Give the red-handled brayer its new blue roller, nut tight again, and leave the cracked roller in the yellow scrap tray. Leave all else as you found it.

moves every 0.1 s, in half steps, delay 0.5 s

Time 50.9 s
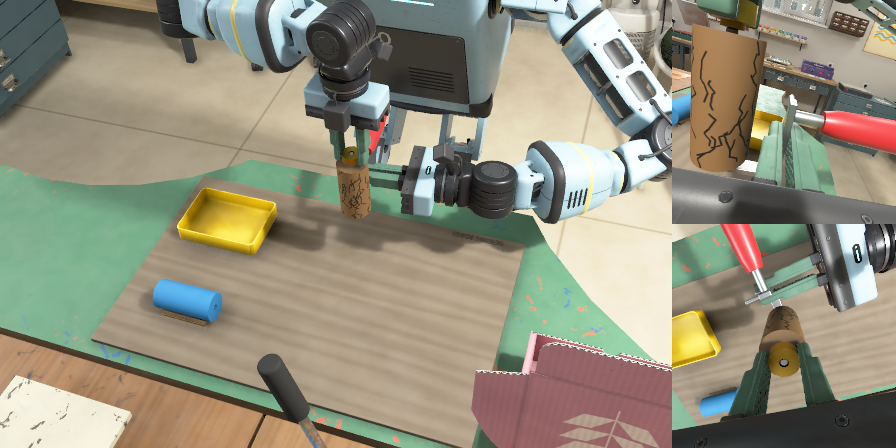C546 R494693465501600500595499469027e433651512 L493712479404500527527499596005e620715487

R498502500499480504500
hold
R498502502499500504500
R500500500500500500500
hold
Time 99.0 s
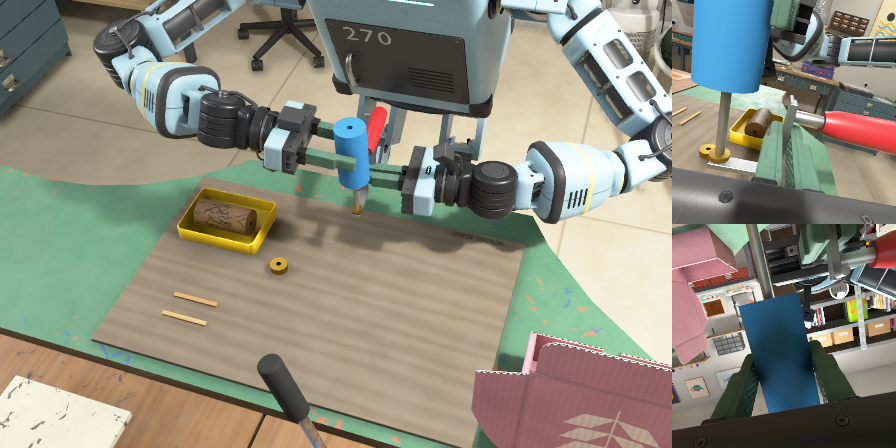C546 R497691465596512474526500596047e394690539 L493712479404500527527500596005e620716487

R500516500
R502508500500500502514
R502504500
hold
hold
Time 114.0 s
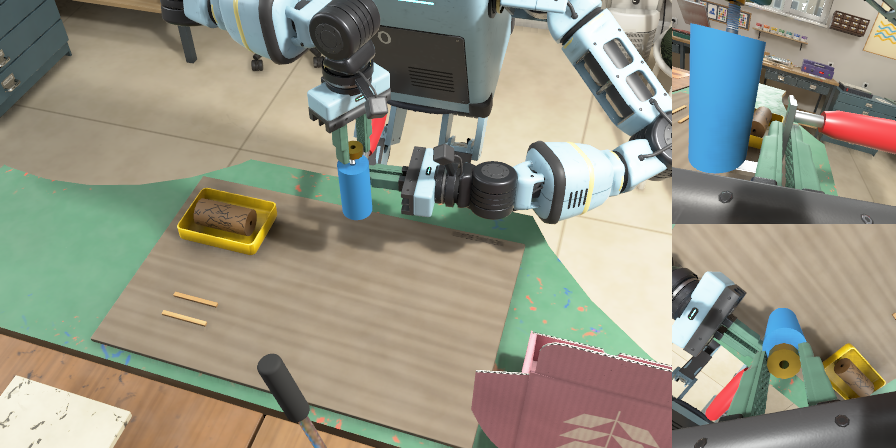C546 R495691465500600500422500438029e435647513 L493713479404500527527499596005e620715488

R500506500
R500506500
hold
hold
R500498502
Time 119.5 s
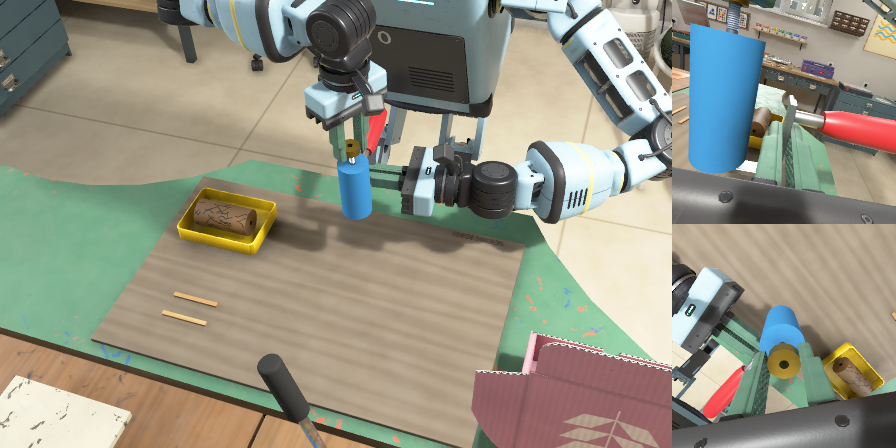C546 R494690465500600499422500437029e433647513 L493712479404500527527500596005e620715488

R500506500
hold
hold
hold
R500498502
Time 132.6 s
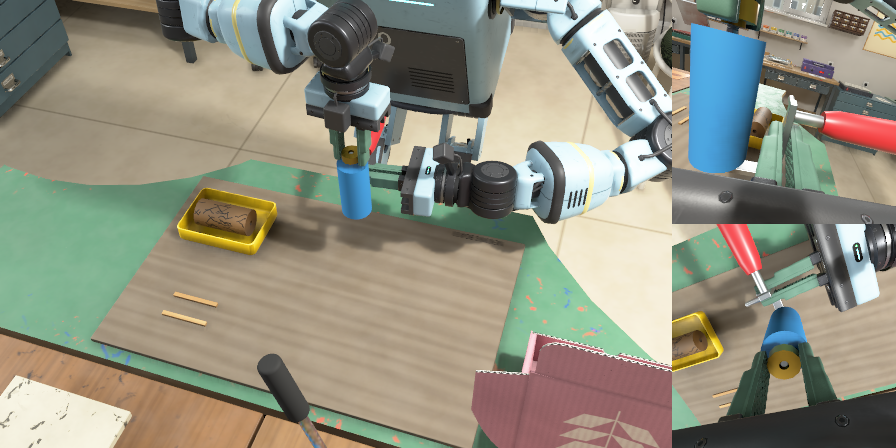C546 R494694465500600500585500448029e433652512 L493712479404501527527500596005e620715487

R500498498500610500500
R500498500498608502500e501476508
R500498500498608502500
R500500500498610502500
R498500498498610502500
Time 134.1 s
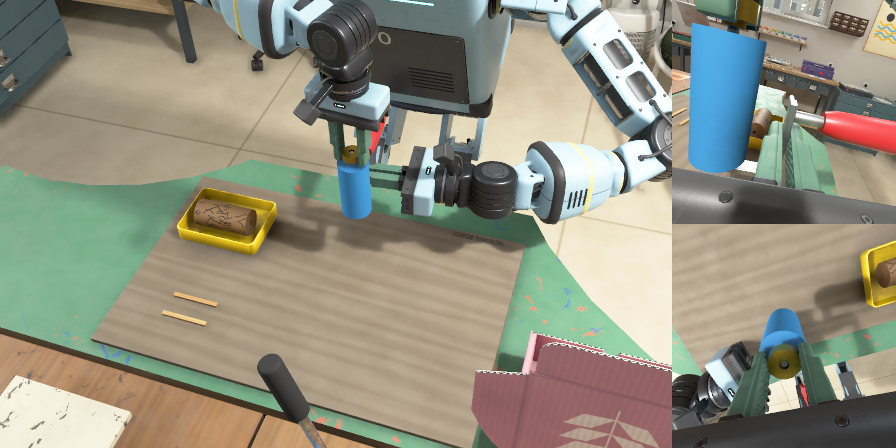C546 R494694465500600500414500552029e435639516 L493712479404500527527500596005e620716487

R502498498498602500500
R500498500498562500500
R500498498498522500500
R500498498
hold
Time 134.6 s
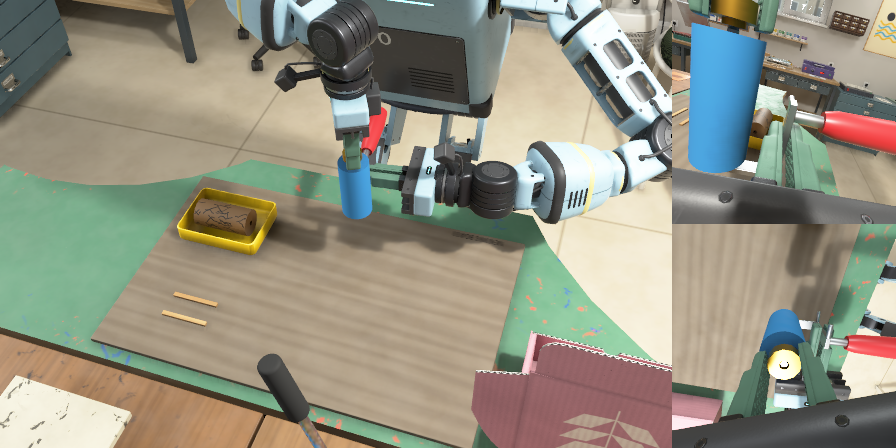C546 R494694466500600500501500600029e438632519 L493712479404500526526501596005e620716487

R500498500498492500510
R500498500498452500507
R500500500498412500500
R498502500498394500500 L500498498500500500500
R498502500500390500500
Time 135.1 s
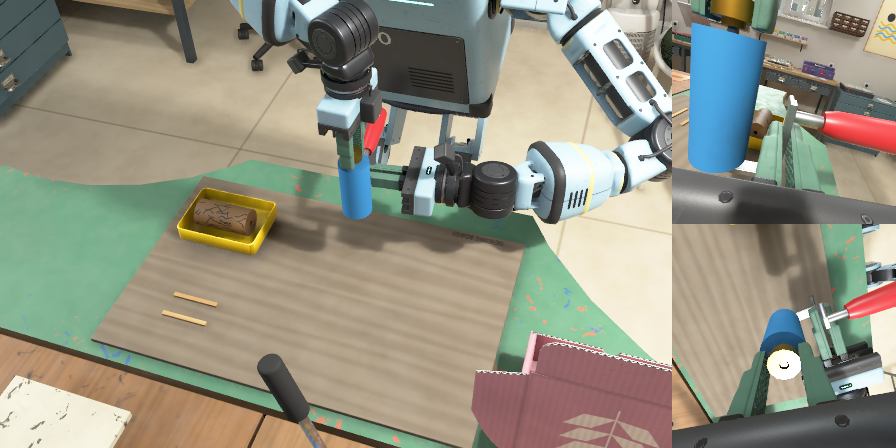C546 R494694466500600500539500592029e440629520 L493712479403500526526501597005e620716488

R500500500500392500500
R500500500498392500500
R500500500498392500500e493518493
R498502502500392502500
R500500502500392500500
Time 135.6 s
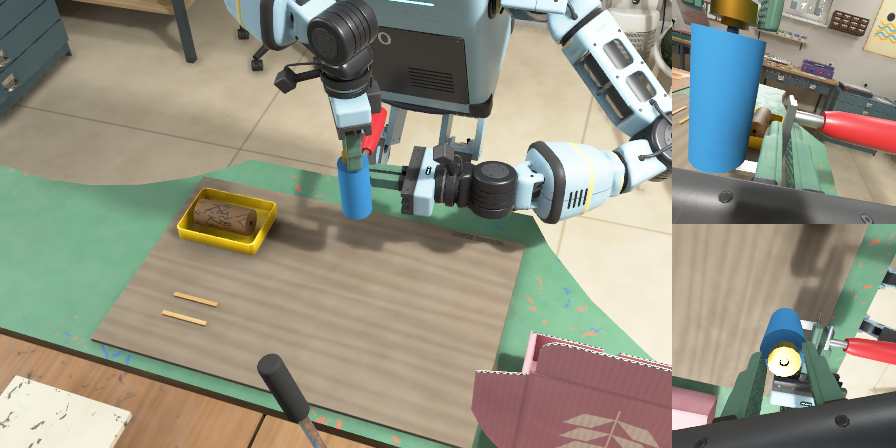C546 R494694465500600500474500596036e437632519 L493712479404500527527500596005e620715487

R500502500500390500500
R500500500498392500500
R500500500500392500500
R500500500500392500500e497516496
R500502500500390500500
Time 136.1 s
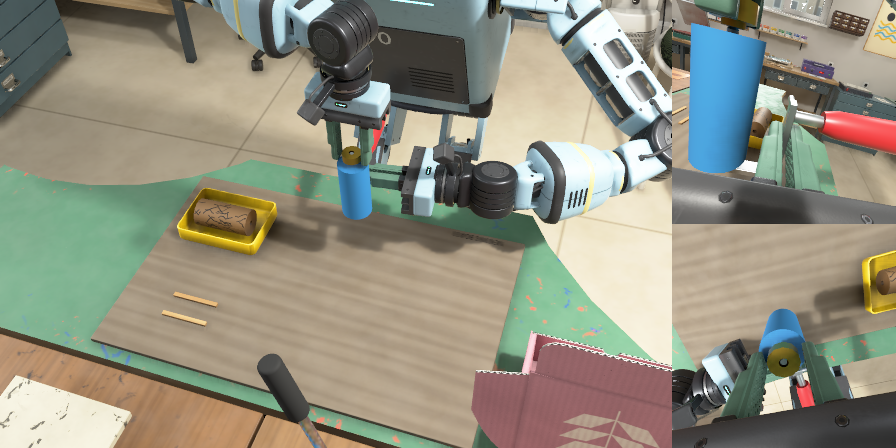C546 R494694465500600500404500526036e435639516 L493712479404500527527500596005e620715487

R500502502500390500500
R500502502500392500500
R500500500500392500500
R500500500500392500500e498510498
R502500500500390498500
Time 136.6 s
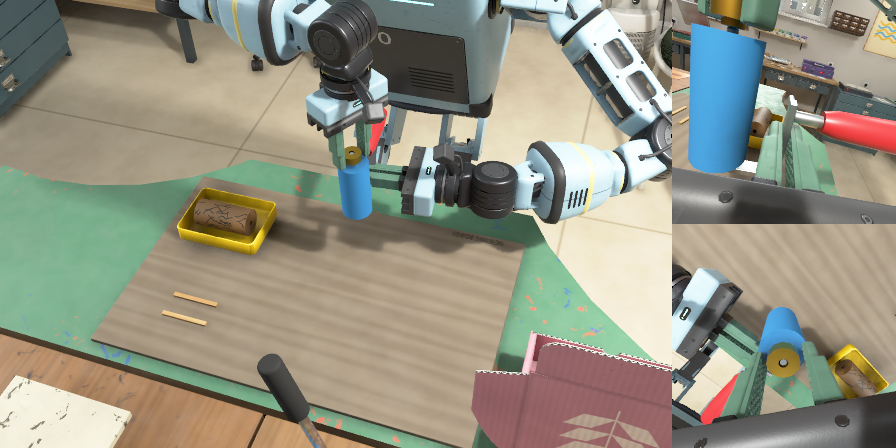C546 R494694465500600500429500430036e433645514 L493712479404500527527500596005e620715487

R500500500500390498500
R500500500500392500500
R500500502500392500500
R500500502500392500500
R500500500500392500500
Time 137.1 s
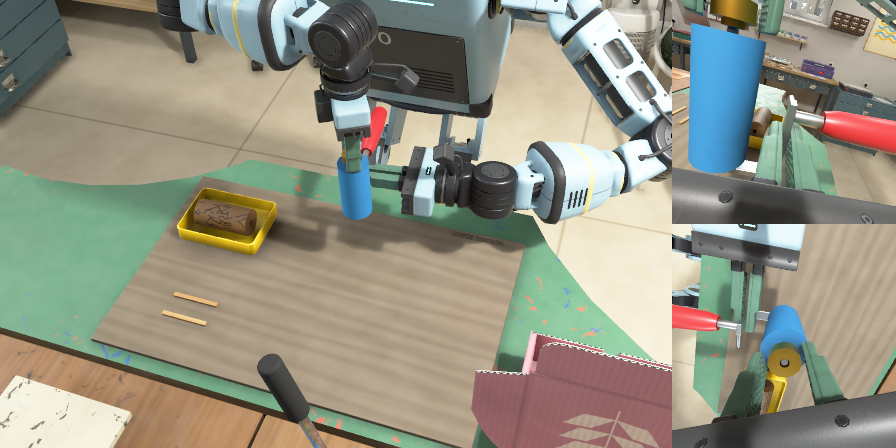C546 R494694465500600500524500403036e433649513 L493712479404500527527500596005e620715487

R500500500498392500500e500506498
R500500500500390500500
R500500500500390500500 L500498502
R502502500500406500464
R500500500500484500500
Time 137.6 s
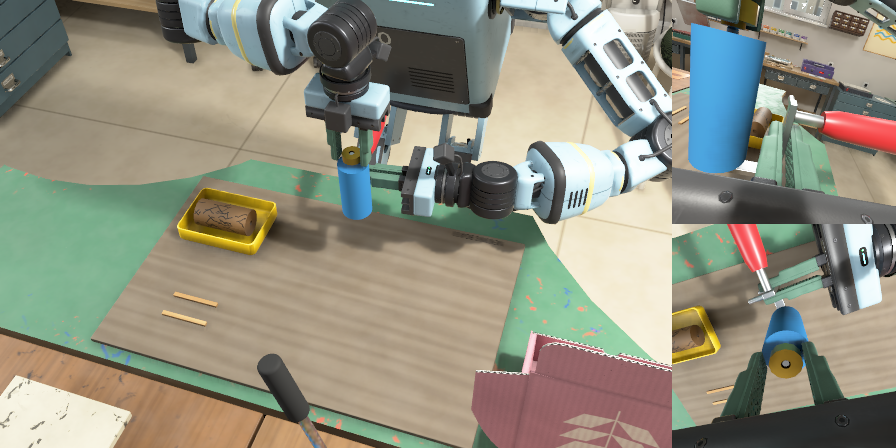C546 R494694465500600500596500472036e433653512 L493712479404500527527500596005e620715487

R500500502500566500500
R500500500500604500500
R500500500500610500500e499482504
R500498500500608500500
R500498500500610500500
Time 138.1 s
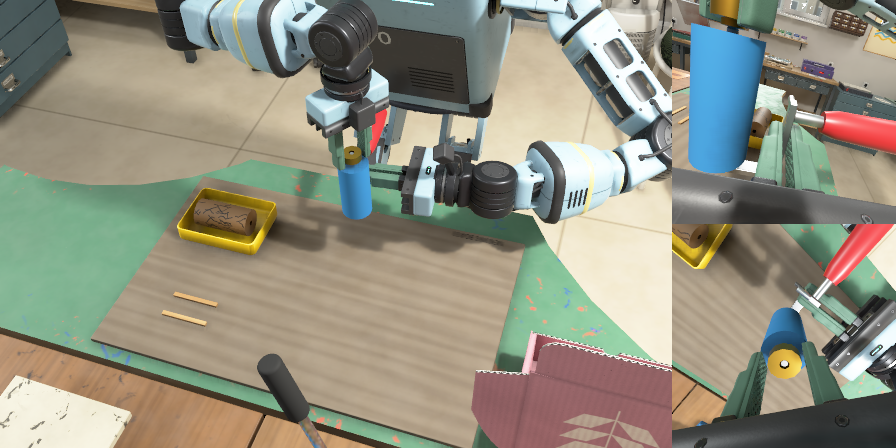C546 R494694465500600500581500558030e433656511 L493712479404500527527500596005e620715487

R500500500500610500500
R500498500500608500500 L500498500
R500498500498608500500
R500500500498610500500
R500500500500610500500
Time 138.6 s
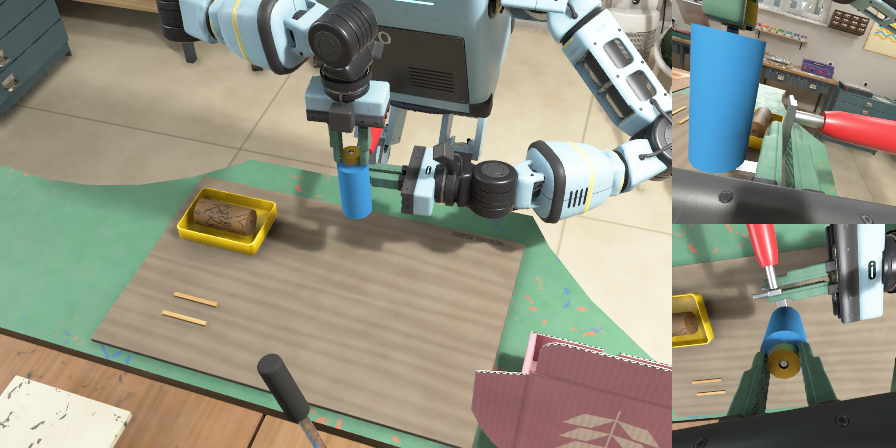C546 R494694465500600500594500466029e433653512 L493712479404501527527500596005e620715487

R500500500500608502500e501482504
R500498500498608502500
R500498498498610502500
R500500498498610502500
R500500498498608502500e503476508
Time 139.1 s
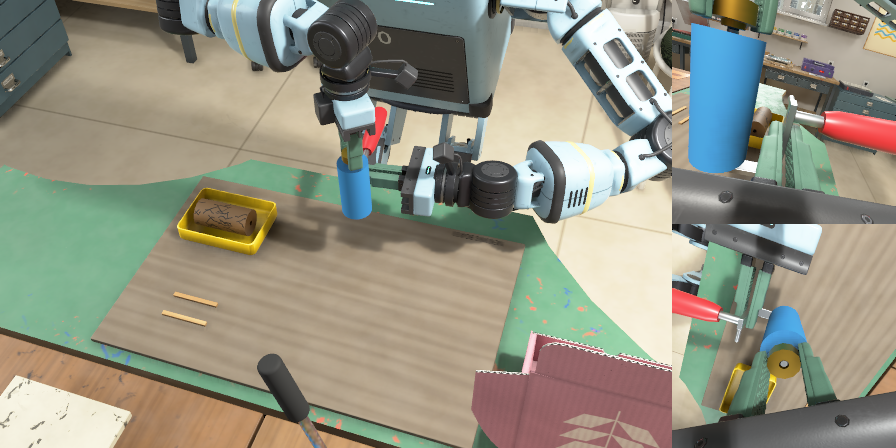C546 R494694465500600500518500402029e433650513 L493712479404501527527500596005e620715487

R500500500498608502500
R500498500500610502500
R500496500500610502500
R500500500500608500500
R500498500500608500500
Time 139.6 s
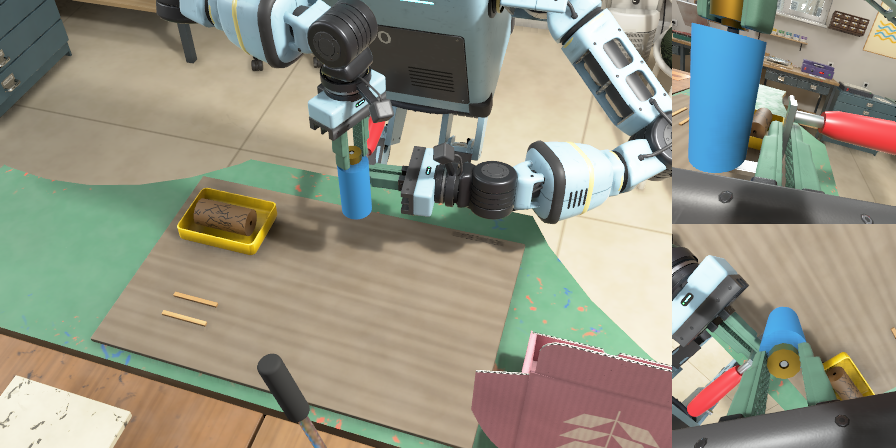C546 R494694465500600500424501435029e433646514 L493712479404500527527500596005e620715488

R500498500500608500500
R500498500500610502500e509472511
R500498500500610500500
R502496498498608500500
R500498498498608500500
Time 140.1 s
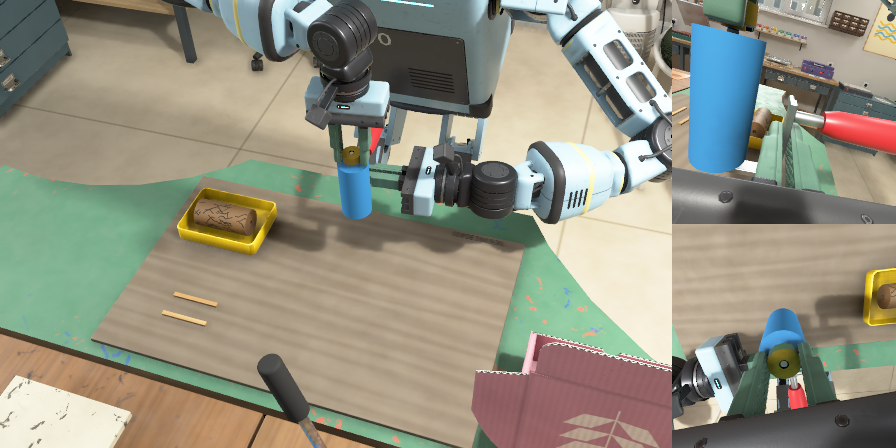C546 R494694465500600500405500532029e434640516 L493712479404500527527500596005e620716487

R500498500500610500500
R500498500500602500500
R502496498498562500500
hold
R500498500
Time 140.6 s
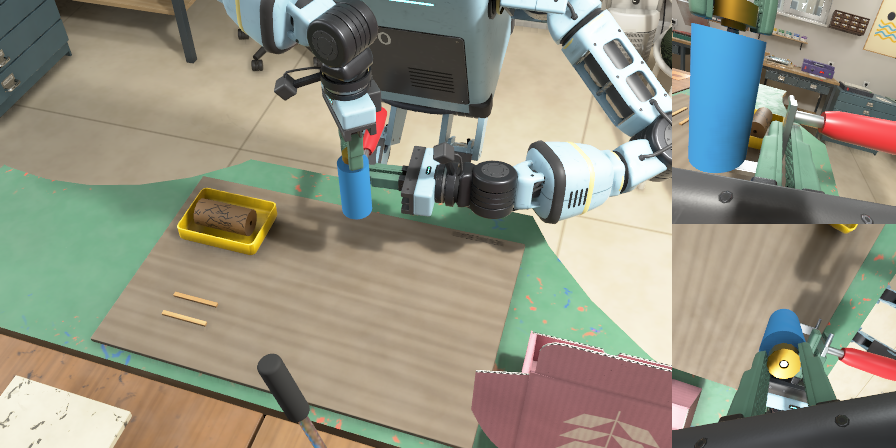C546 R494694465500600500481500598029e437634518 L493712479404500526526500596005e620715487

hold
R500498498498494502510
R500498498498454502508
R500498500498412500500
R498500500498394500500e489518492
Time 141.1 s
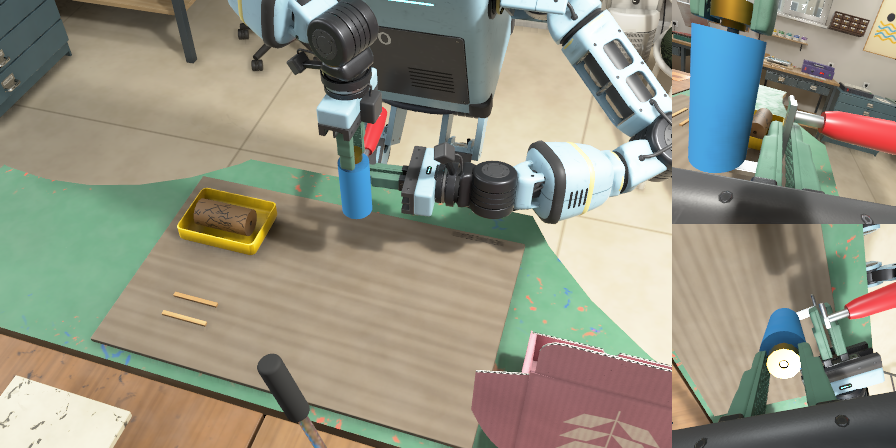C546 R494694466500600500539500592028e439630520 L493712479404500526526500596005e620716487

R498500500498392502500
R500498500500392502500
R500500500500392500500
R500502500500390500500
R498502502498390500500
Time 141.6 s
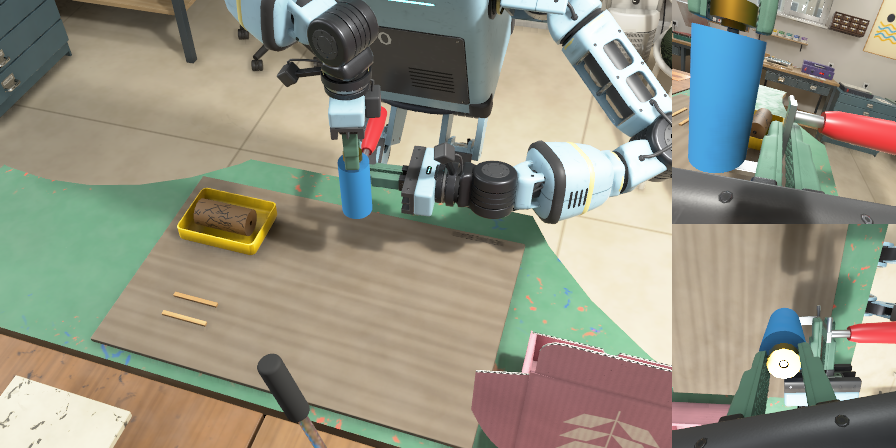C546 R494694465501600500495500600028e437632519 L493712479404500526526500596005e620716487

R500500502498392500500
R500500502500392500500
R502502500500392500500e501512494
R500502500500390500500
R500500500500390500500
